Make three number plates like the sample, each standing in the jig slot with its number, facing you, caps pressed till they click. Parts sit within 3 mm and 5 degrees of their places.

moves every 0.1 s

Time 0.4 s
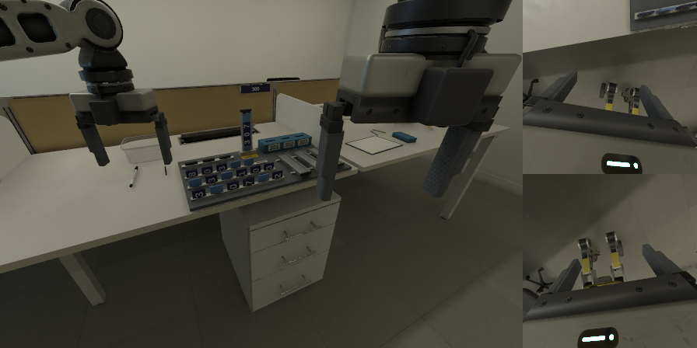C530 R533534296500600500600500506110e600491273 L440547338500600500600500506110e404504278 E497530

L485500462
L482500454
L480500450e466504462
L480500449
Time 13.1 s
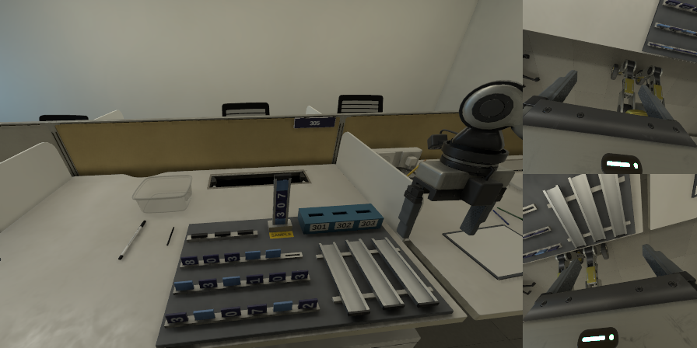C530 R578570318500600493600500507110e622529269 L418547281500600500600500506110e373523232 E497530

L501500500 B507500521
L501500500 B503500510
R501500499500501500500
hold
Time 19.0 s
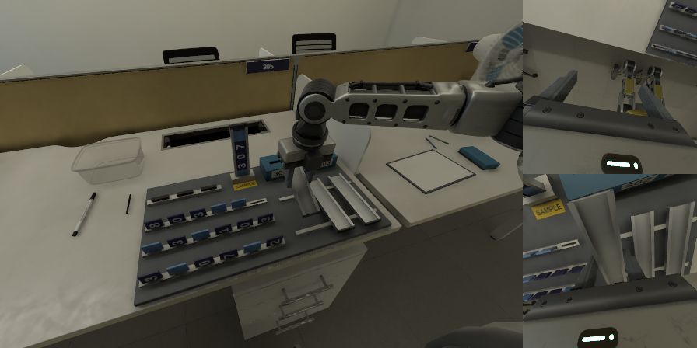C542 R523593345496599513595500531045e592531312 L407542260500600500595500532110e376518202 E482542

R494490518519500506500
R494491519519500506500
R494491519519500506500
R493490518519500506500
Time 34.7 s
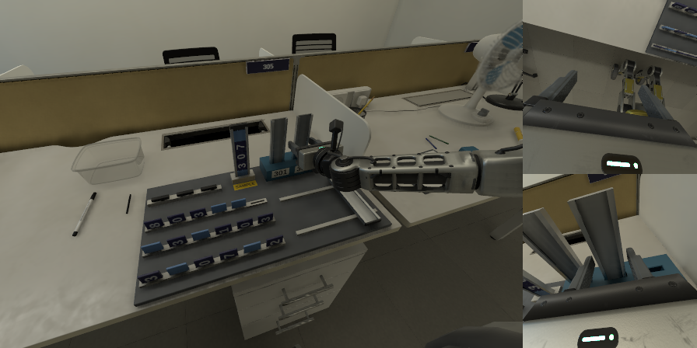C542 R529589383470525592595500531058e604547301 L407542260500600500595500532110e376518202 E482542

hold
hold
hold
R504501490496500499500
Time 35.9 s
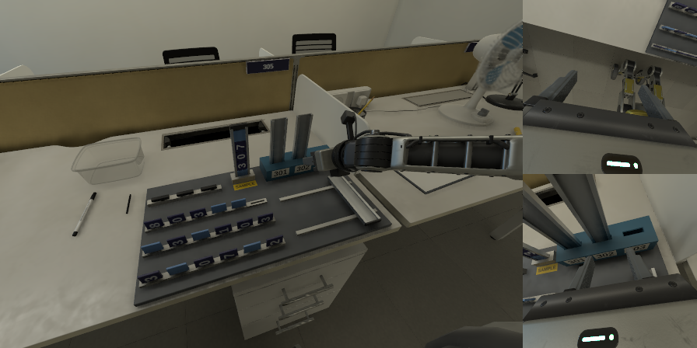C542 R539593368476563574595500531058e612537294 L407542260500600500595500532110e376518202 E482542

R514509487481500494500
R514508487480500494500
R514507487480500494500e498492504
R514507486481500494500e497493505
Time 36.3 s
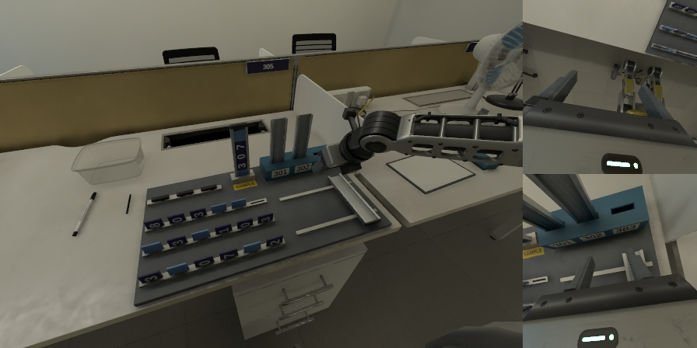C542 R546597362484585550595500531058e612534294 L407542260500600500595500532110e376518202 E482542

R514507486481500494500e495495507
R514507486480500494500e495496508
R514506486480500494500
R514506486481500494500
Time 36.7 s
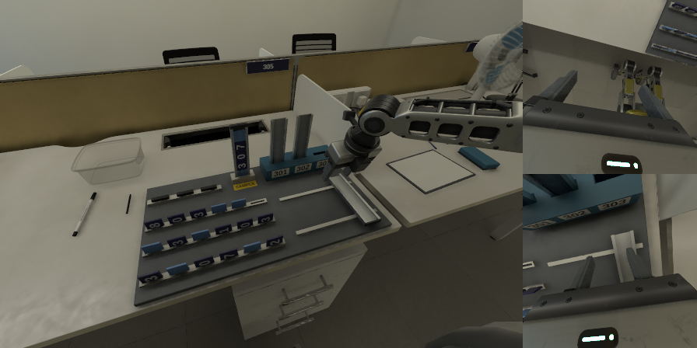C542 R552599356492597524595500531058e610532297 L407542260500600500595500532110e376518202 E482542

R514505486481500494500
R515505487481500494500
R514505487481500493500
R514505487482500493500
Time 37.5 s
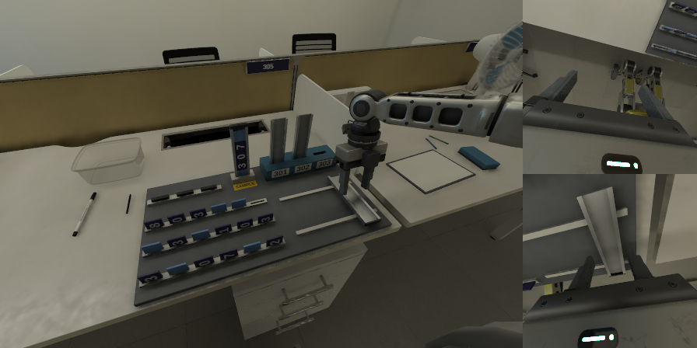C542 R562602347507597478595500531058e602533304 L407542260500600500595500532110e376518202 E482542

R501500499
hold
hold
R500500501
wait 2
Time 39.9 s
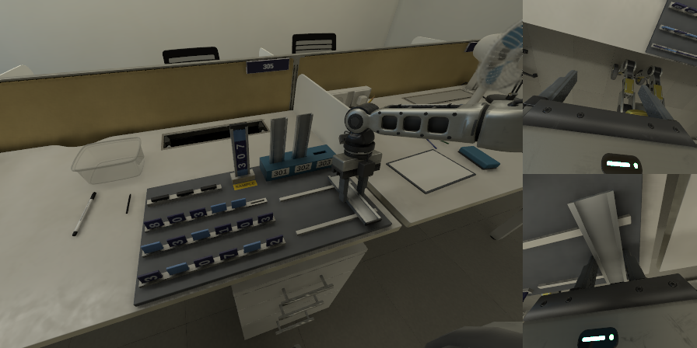C542 R563610347508597476595500531045e600534306 L407542260500600500595500532110e376518202 E482542

R500490500
R500479501501500501500
R497470507507500502500
R496468513513500504500
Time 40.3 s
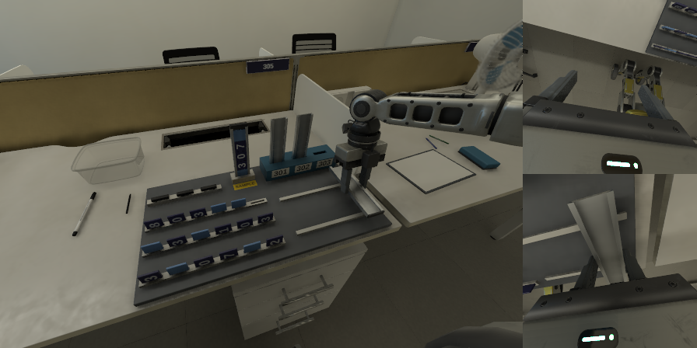C542 R562601349506598482595500531045e603532304 L407542260500600500595500532110e376518202 E482542

R494472517517500506500
R494480518519500506500
R494486518519500506500
R493489518519500506500
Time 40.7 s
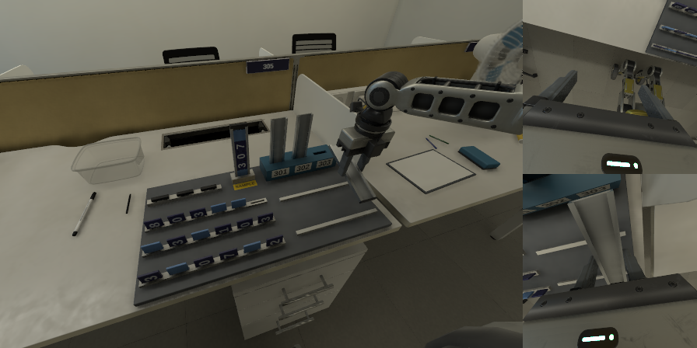C542 R559593356497599510595500531045e609530298 L407542260500600500595500532110e376518202 E482542

R493490518519500506500
R494491518519500506500
R494490518519500507500
R494490518519500507500
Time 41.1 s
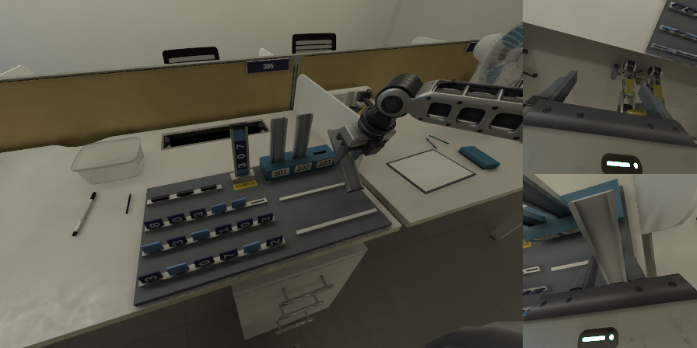C542 R557589364488592537595500531045e613531293 L407542260500600500595500532110e376518202 E482542

R493490517519500506500
R493490517519500506500
R494489518519500506500
R495489518519500506500
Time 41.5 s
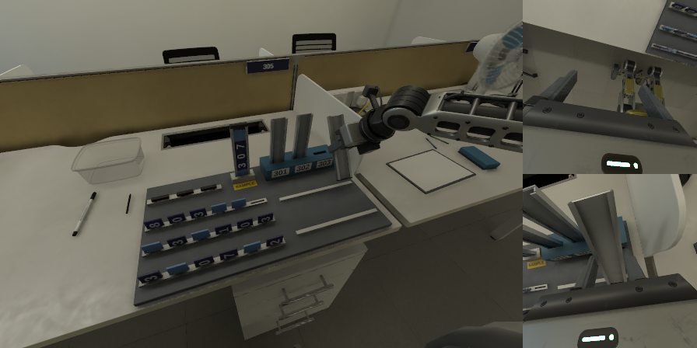C542 R554584372480577561595500531045e616532289 L407542260500600500595500532110e376518202 E482542

R494488517519500506500
R494488516519500506500
R494488516519500506500
R495488516519500506500
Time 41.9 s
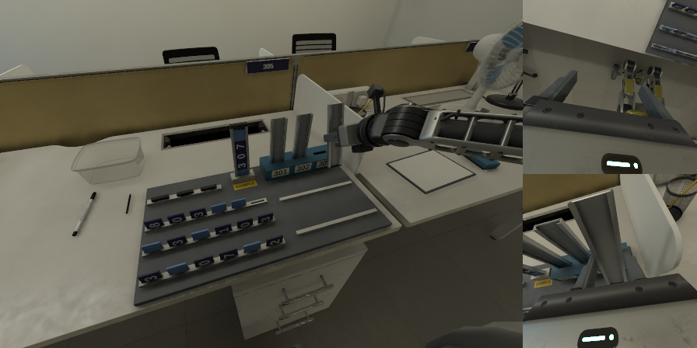C542 R551579379474555579595500531045e617534287 L407542260500600500595500532110e376518202 E482542

R495488516519500506500
R495488516519500506500
R494492516517500505500e495504508
R494497515513500504500e493505510
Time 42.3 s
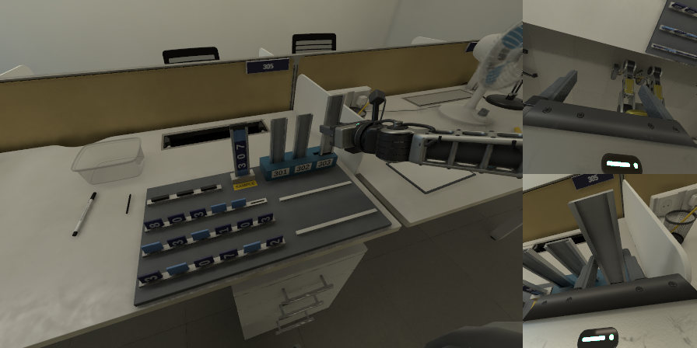C542 R549576384470534589595500531045e616536288 L407542260500600500595500532110e376518202 E482542

R495503514508500503500
R496509512504500502500
R498507508
hold
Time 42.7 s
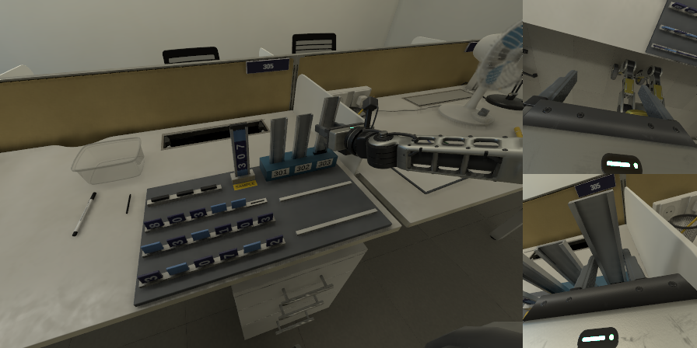C542 R547579390469526592595501532045e613539292 L407542260500600500595500532110e376518202 E482542

hold
R500499499
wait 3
R500501500
R500503500
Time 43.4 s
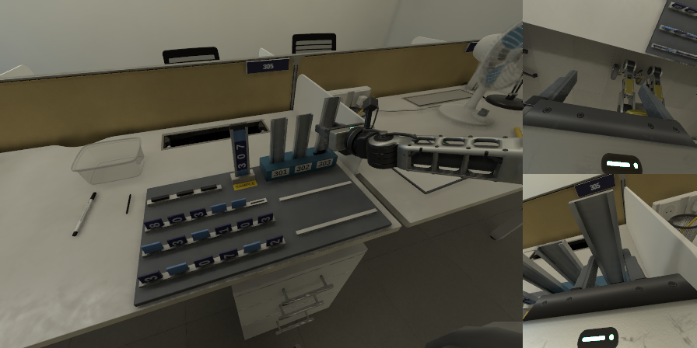C542 R547579389469526592595500532045e613539292 L407542260500600500595500532110e376518202 E482542

R500505499
R500505499
R500505500
R500506500
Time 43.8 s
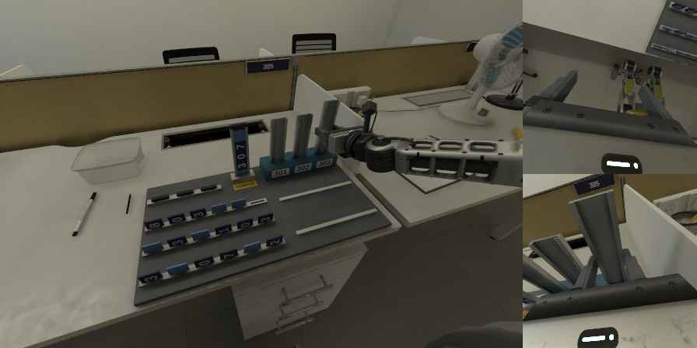C542 R547581389469526592595500531045e613540293 L407542260500600500595500532110e376518202 E482542

R500505500
R500505500
R500505500
R500505500
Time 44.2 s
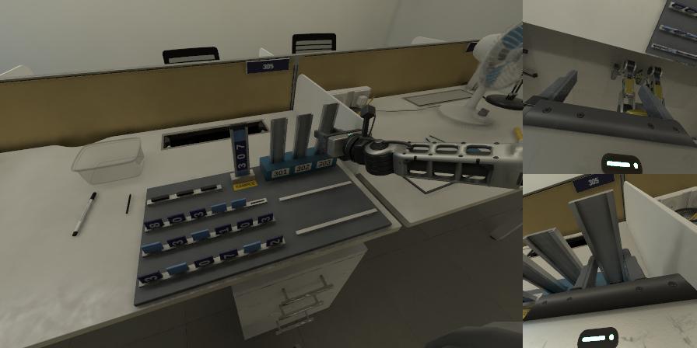C542 R547583389469526592595500532045e612541293 L407542260500600500595500532110e376518202 E482542

R500505500
R499505499
R499505499
R500506500
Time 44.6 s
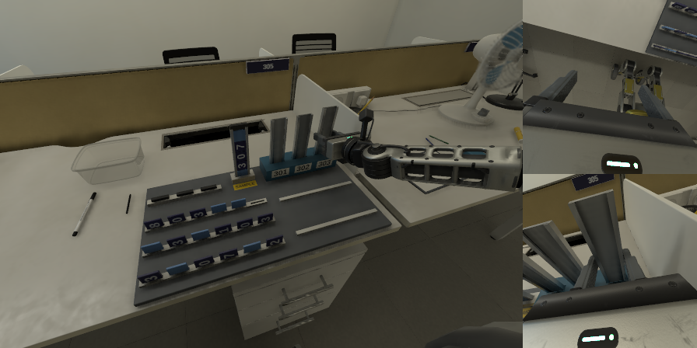C542 R547585389470525592595500531045e612542293 L407542260500600500595500532110e376518202 E482542

R500506500
R500505500500500500500
R500505500
R500505500
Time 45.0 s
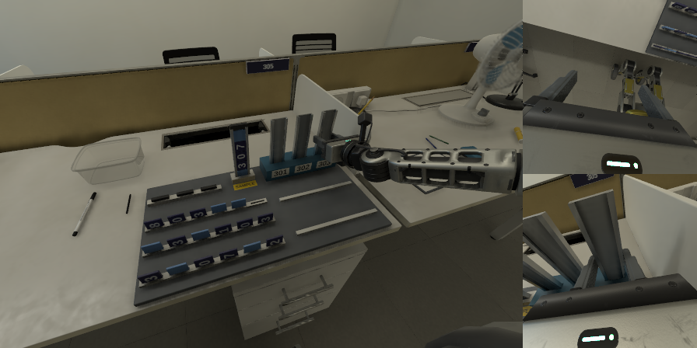C542 R547588389470526592595500531045e611543294 L407542260500600500595500532110e376518202 E482542

R500504500
hold
hold
R500502500500500500513
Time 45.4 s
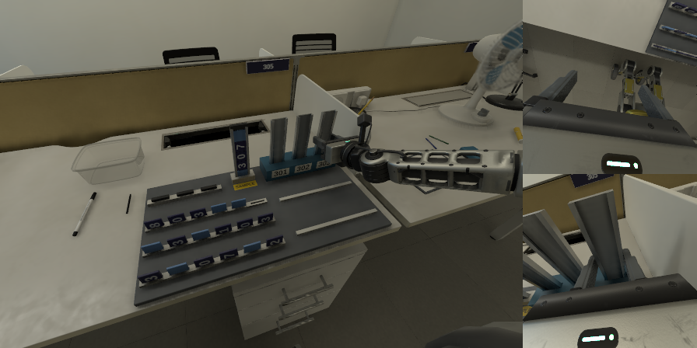C542 R547588389470525592595500531045e611543294 L407542260500600500595500532110e376518202 E482542

hold
hold
hold
hold
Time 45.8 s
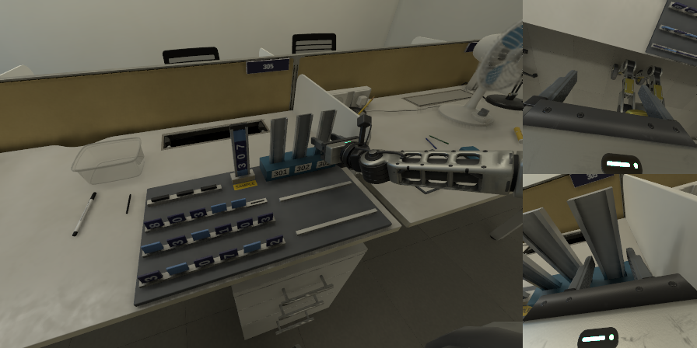C542 R547589389470525592595500531058e611544294 L407542260500600500595500532110e376518202 E482542

hold
R503500490497500499500
R506499479494500498500
R504497470492497494500
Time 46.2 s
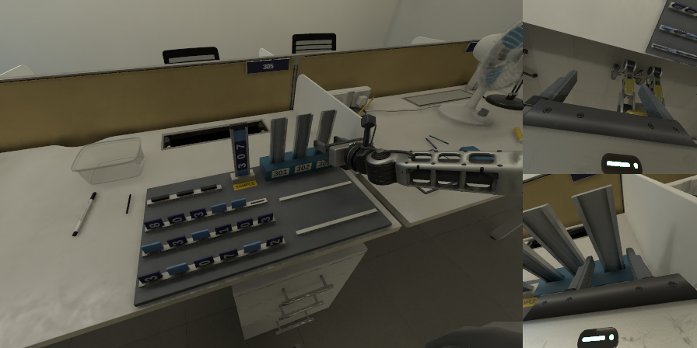C542 R549588383470531590595499532058e613542291 L407542260500600500595500532110e376518202 E482542

R497496467491492491461
R488496470491488489500
R483496476493487488500
R480496480494486488500
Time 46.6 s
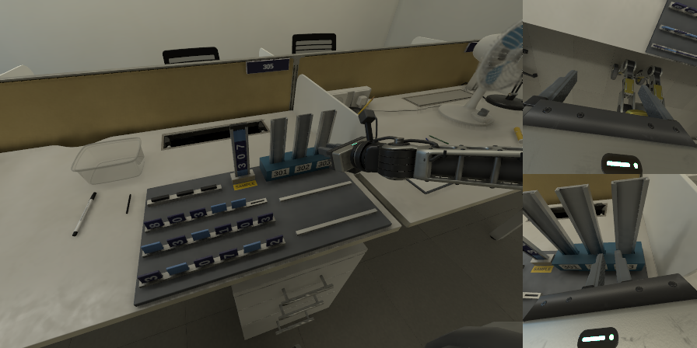C542 R544587371462547580587489548019e618536286 L407542260500600500595500532110e376518202 E482542

R480496481494485488500
R480496481494485487500
R480496481494485487500
R480497481494485487500
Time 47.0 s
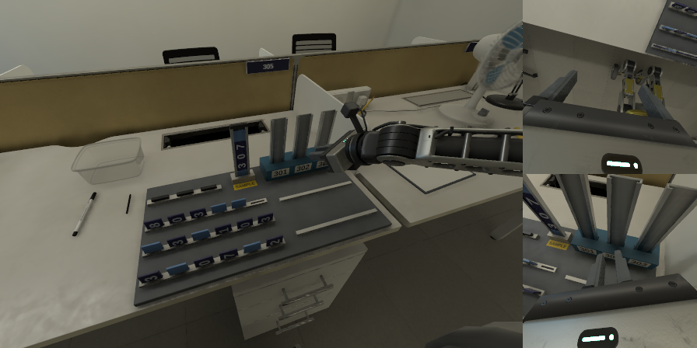C542 R535585363456560567572479566019e617534287 L407542260500600500595500532110e376518202 E482542

R481497481494485488500e494491510 Le500500500
R480497481494485488500
R480497482495485488500
R480500482494485487500
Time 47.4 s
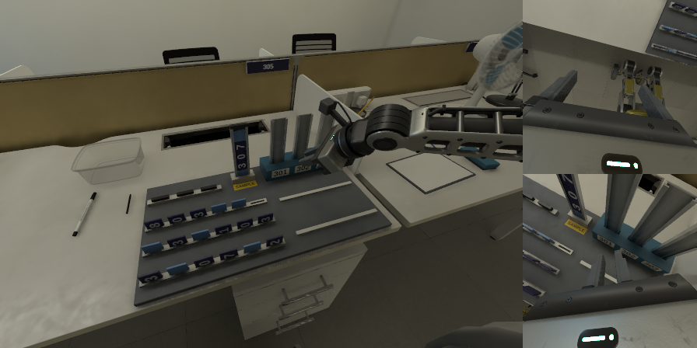C542 R527584355455573551551474582019e614531291 L407542260500600500595500532110e376518202 E482542

R479500483494486487500
R478502484494486487500
R478504485494486488500
R477505487494486488500
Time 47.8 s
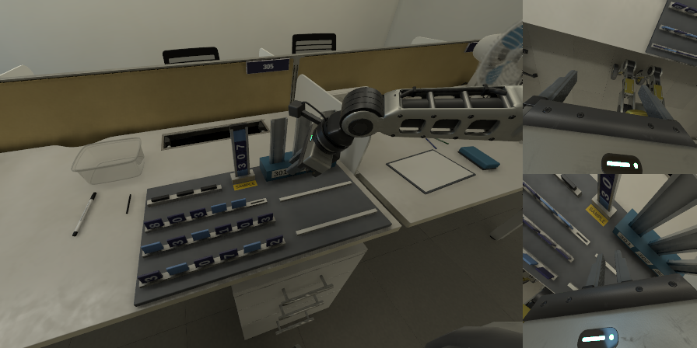C542 R519585349460584537530474592019e606527301 L407542260500600500595500532110e376518202 E482542

R475507488494486488500e469487526
R473510488494486487500e464487527
R473513490493487487500
R472515491493487487500
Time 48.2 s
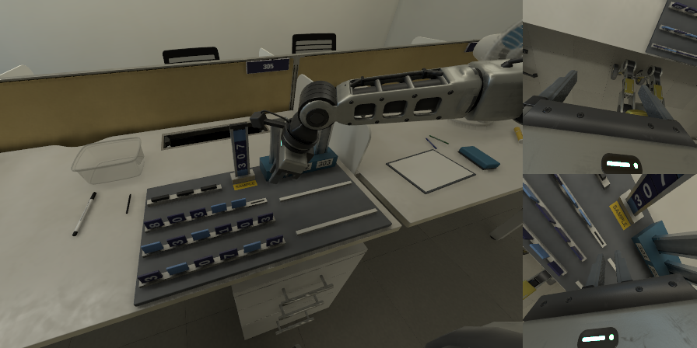C542 R506589344473594520504480598019e592523312 L407542260500600500595500532110e376518202 E482542

R470517492493487487500
R470517493494487487500
R470517494494487488500
R472516494494487488500
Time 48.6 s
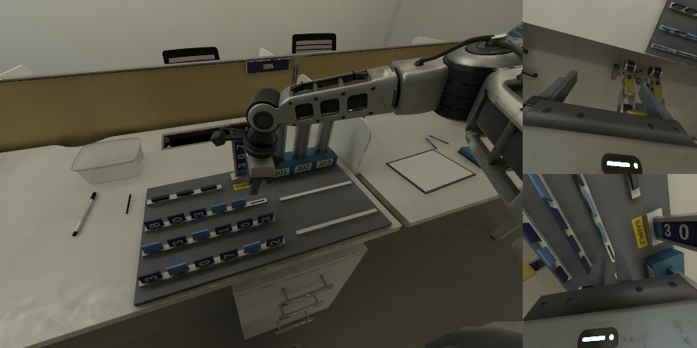C542 R494597341488599507481491598019e571523320 L407542260500600500595500532110e376518202 E482542

R474515494494488489500
R480511495495491491500
R486507497497494494500
R493503499
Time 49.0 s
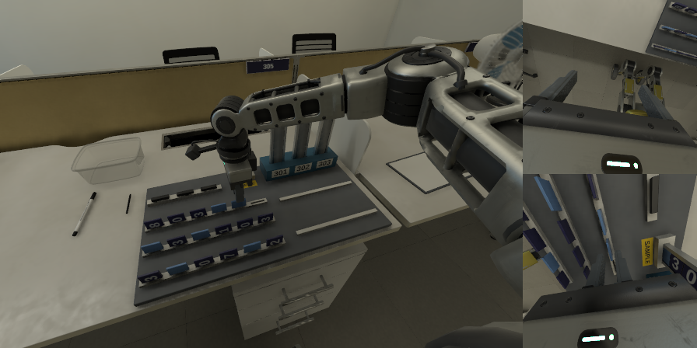C542 R486601339499600500470500595019e554526322 L407542260500600500595500532110e376518202 E482542

hold
R500501500500500500500
R500500500
hold
hold
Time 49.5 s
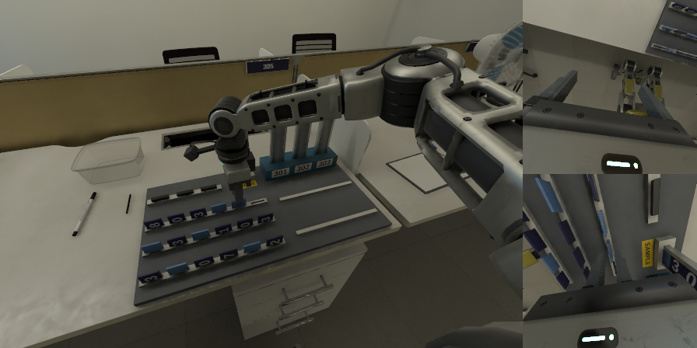C542 R486601339500600500469500595019e553527323 L407542260500600500595500532110e376518202 E482542

R501507500
R501514500e499503500
R500517500
R499513500
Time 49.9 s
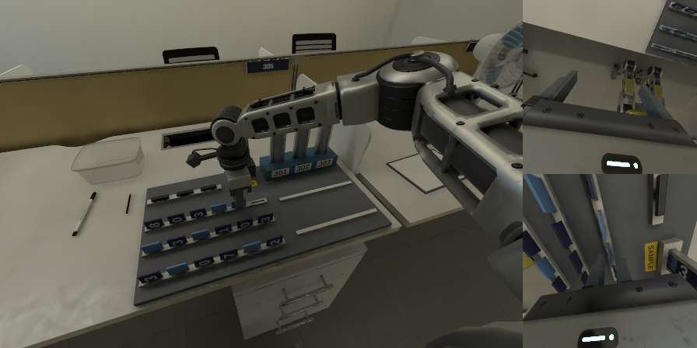C542 R486606339500600500469500595019e553528323 L407542260500600500595500532110e376518202 E482542

R500508500
hold
hold
R500500500500500500482
hold
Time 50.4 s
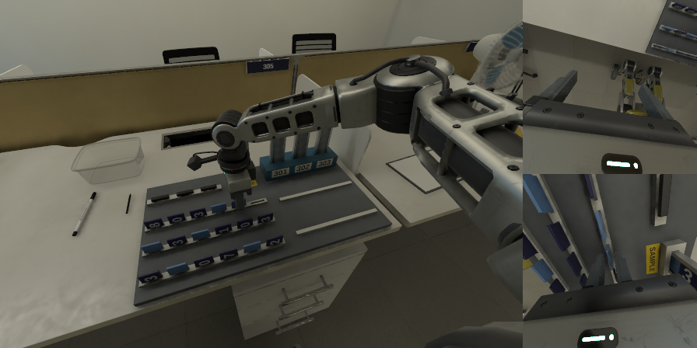C542 R486607339500600500469500595013e552529323 L407542260500600500595500532110e376518202 E482542

hold
hold
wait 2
R500490500
R500478500
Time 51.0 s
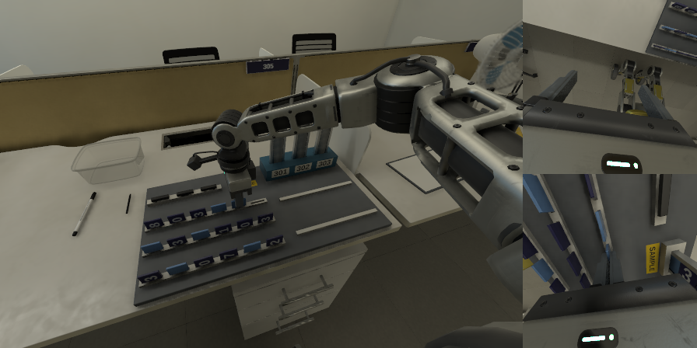C542 R486607339500600500469500595003e552529323 L407542260500600500595500532110e376518202 E482542

R502464503
R505456507
R512454515e512478497
R519457523e514479496
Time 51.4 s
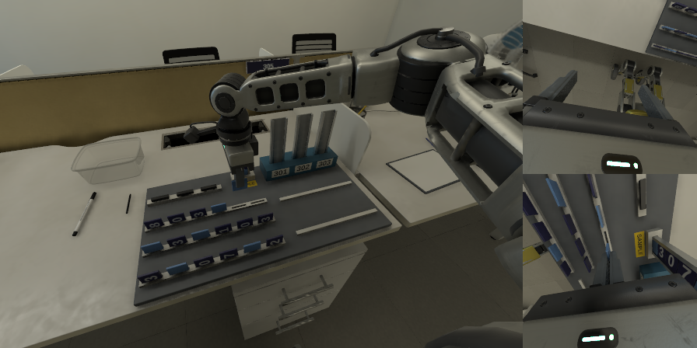C542 R488589342500600500469500595003e556521322 L407542260500600500595500532110e376518202 E482542

R523460530e513483496
R524462532e511486496
R524462532
R524462532
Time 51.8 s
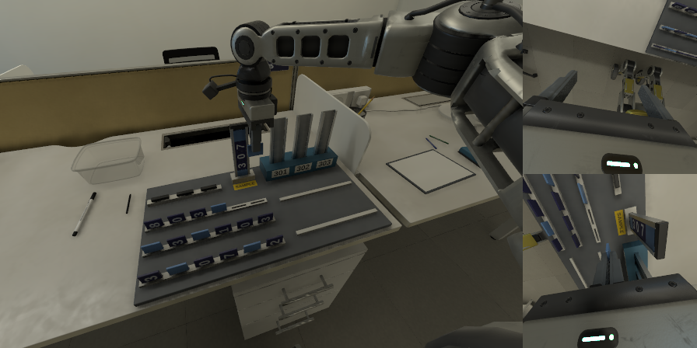C542 R497574353500600500469500595003e561514320 L407542260500600500595500532110e376518202 E482542

R525463532
R524466532
R522476531
R518490528
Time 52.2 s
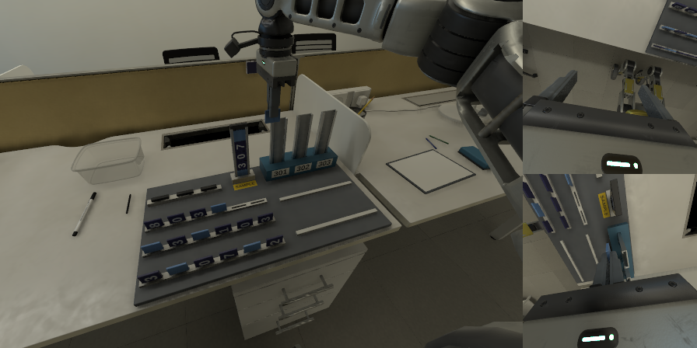C542 R507559367500600499469500595003e560511320 L407542260500600500595500532110e376518202 E482542

R513503523
R509509517
R504508509
hold
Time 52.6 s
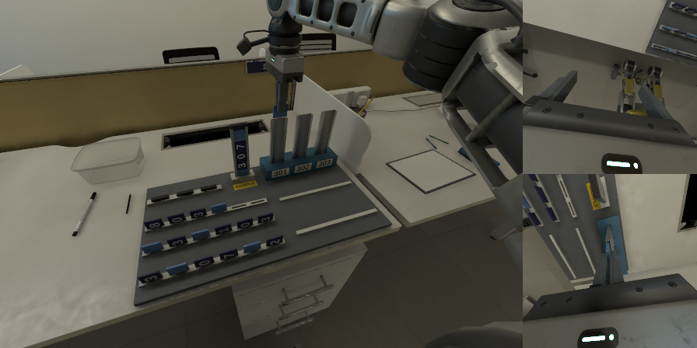C542 R512560376500600500469500595003e557513320 L407542260500600500595500532110e376518202 E482542

hold
hold
hold
R500501500
R500503500
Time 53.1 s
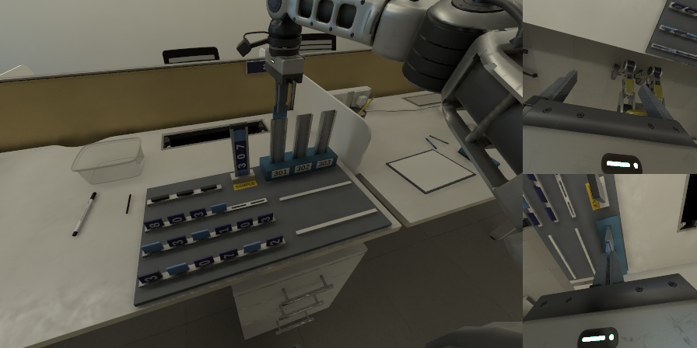C542 R512560376500600500469500595003e557513320 L407542260500600500595500532110e376518202 E482542

R500505500
R500505500
R500505500
R500505500e501500500
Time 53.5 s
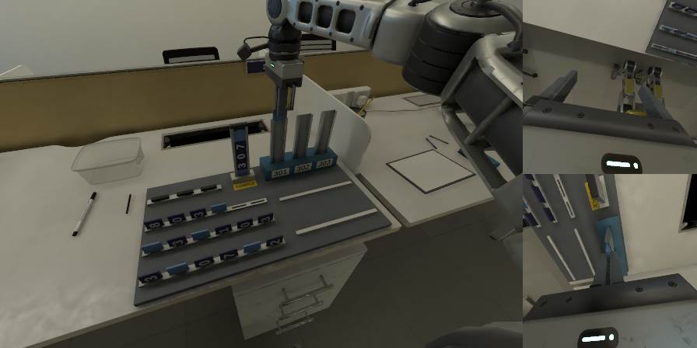C542 R512563376500600500469500595003e558514321 L407542260500600500595500532110e376518202 E482542

R500506500e501500500
R499505500e501500499
R500505500
hold
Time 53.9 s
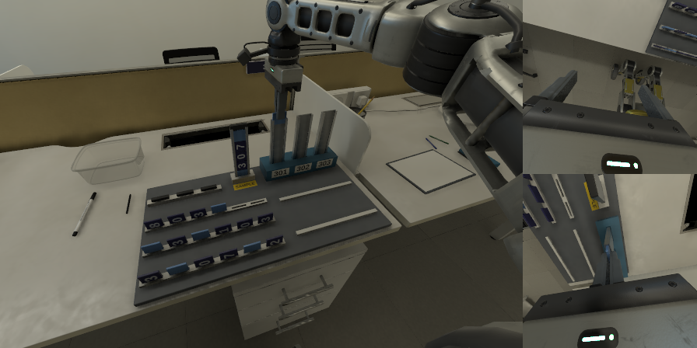C542 R512565376500600500469500595003e558515321 L407542260500600500595500532110e376518202 E482542

hold
hold
R500500500500500500515
hold
hold
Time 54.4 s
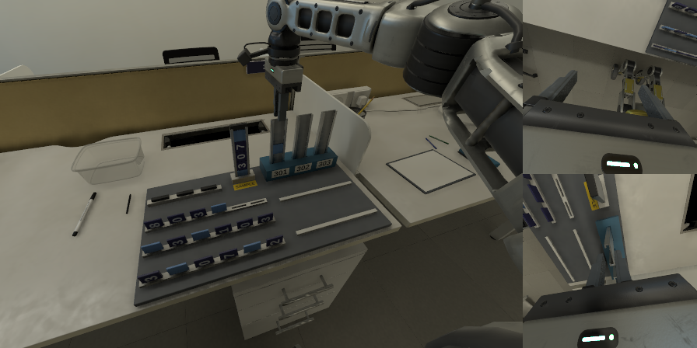C542 R512565376500600500469500595018e558515321 L407542260500600500595500532110e376518202 E482542

hold
hold
hold
R499493493
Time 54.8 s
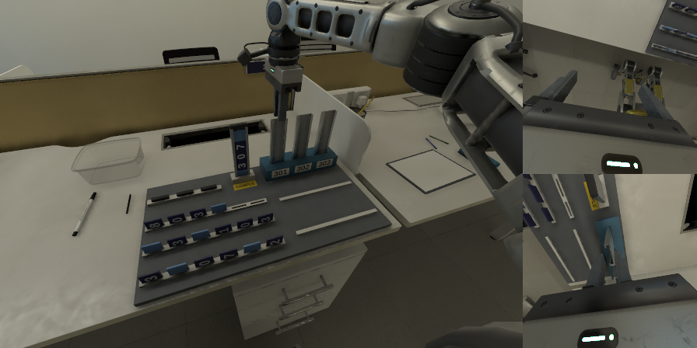C542 R512565376500600500469500595018e558515321 L407542260500600500595500532110e376518202 E482542

R497488483
R491492469
R485504457
R485517454e520499496
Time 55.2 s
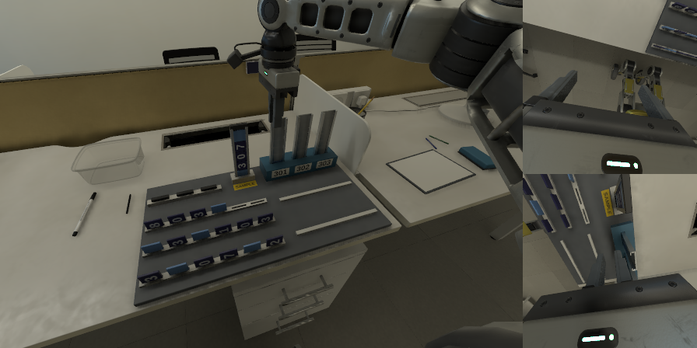C542 R508564361500600500469500595018e565512319 L407542260500600500595500532110e376518202 E482542

R489528455500500500500e518503497
R493538459e515509499
R495543462e510513501
R496545464e509515501
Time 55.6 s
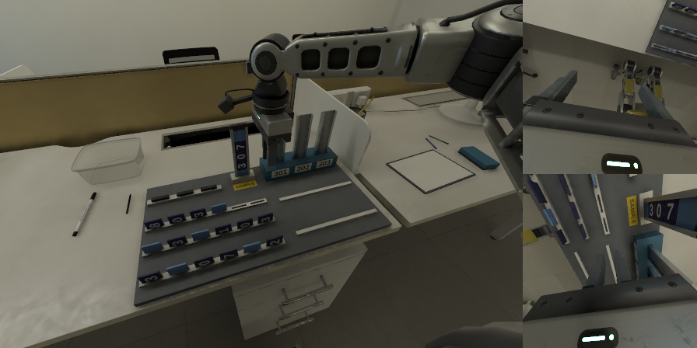C542 R505580344500600501469499595018e571515319 L407542260500600500595500532110e376518202 E482542

R496544465e505516502
R496542466e502514502
R496539468
R497530475
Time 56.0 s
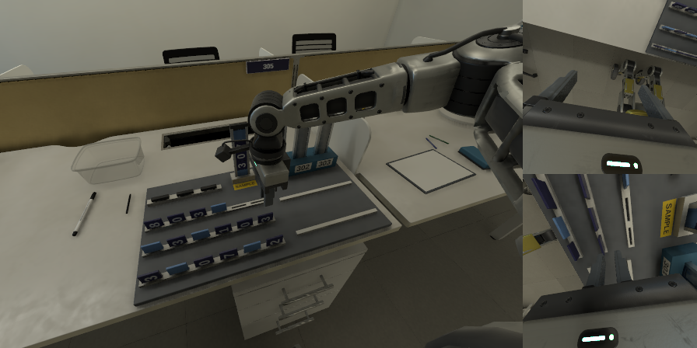C542 R504597330500600500469500595018e572521320 L407542260500600500595500532110e376518202 E482542

R498520483
R499510492
hold
R500500500
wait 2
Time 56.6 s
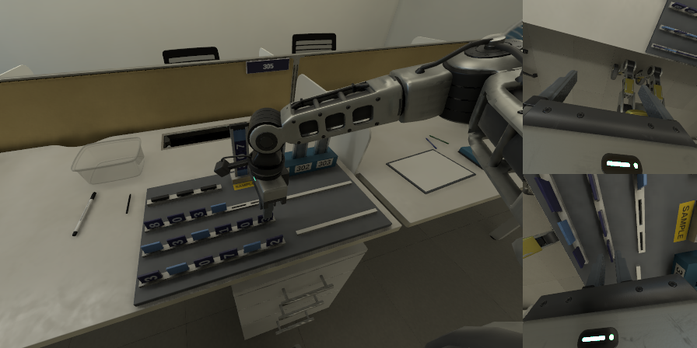C542 R503601327500600500469500595018e571524320 L407542260500600500595500532110e376518202 E482542

R500506500
R500513501
R500516500
R500514500
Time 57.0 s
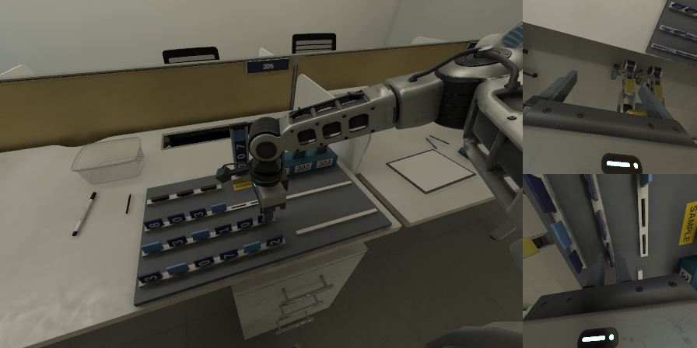C542 R503606327500600500469500595018e571526320 L407542260500600500595500532110e376518202 E482542

R500508500
hold
hold
R500500500500500500482
hold
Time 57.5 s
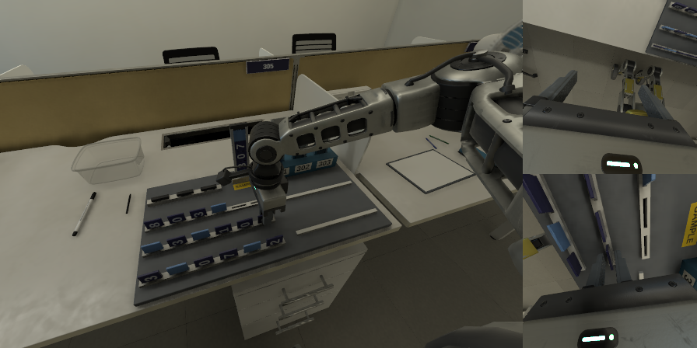C542 R503607327500600500469500595009e570527321 L407542260500600500595500532110e376518202 E482542

hold
hold
hold
hold
R500489500
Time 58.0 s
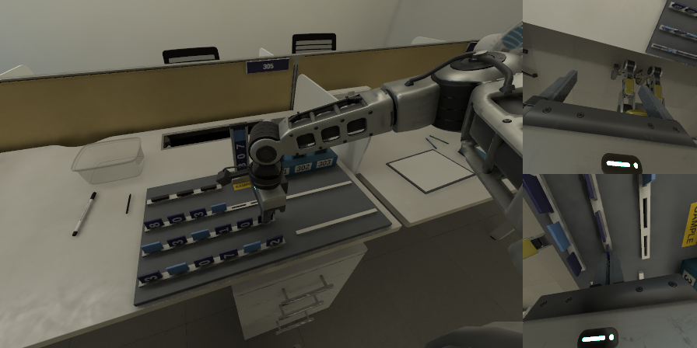C542 R503607327500600500469500595003e570527321 L407542260500600500595500532110e376518202 E482542

R500477501
R501463504e505481497
R502454509e507476495
R503453522e506479495
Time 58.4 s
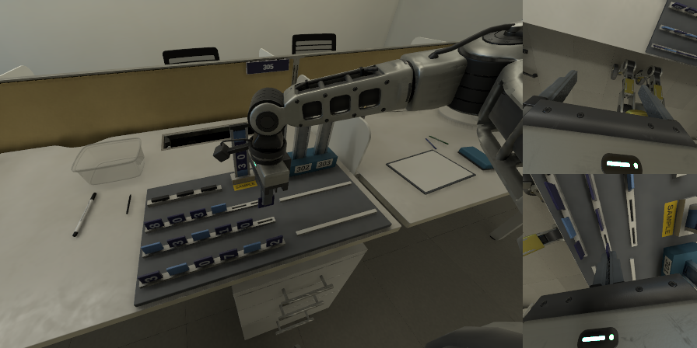C542 R504591330500600500469500595003e573520319 L407542260500600500595500532110e376517202 E482542

R505458533e504485496
R506461540e499488498
R507463542e495489499
R507463543e490489500
